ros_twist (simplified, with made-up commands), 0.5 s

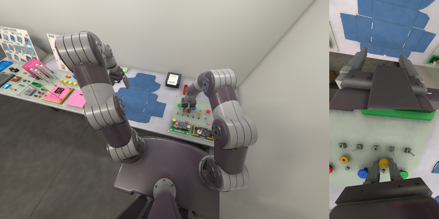R 451 -42 23, -1 -1 -100, -25 97 0, 29. L 417 417 212, 0 0 -100, 0 -100 0, 94. Base. Camera 7 18 753, 48 12 -87, 24 -97 0

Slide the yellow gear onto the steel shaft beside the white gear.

right_twist: {linear: {x: -0.015, y: -0.013, z: 0.140}, angular: {x: 0.00, y: 0.00, z: -0.14}}
right_gripper: {position: 0.000}
left_twist: {linear: {x: 0.000, y: 0.000, z: 0.000}, angular: {x: 0.00, y: 0.00, z: 0.00}}
left_gripper: {position: 0.094}
cmd_vel: {linear: {x: 0.000, y: 0.000}, angular: {z: 0.000}}
